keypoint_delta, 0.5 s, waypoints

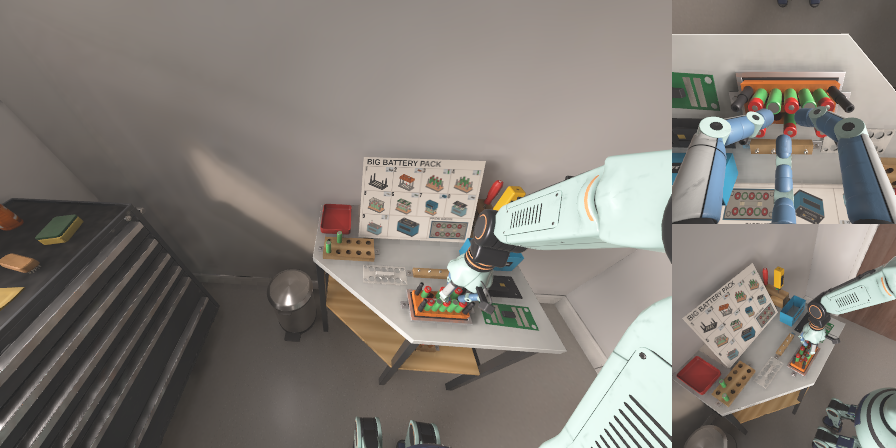R 316 570 286, 1 100 0, -83 1 56, 26, tips 0 -21 146, 18 11 146, -18 10 146. Base. Camera 682, 0 72 69, 100 0 0

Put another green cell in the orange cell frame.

R361480617501501498494500503t500500500i500500500m499501500
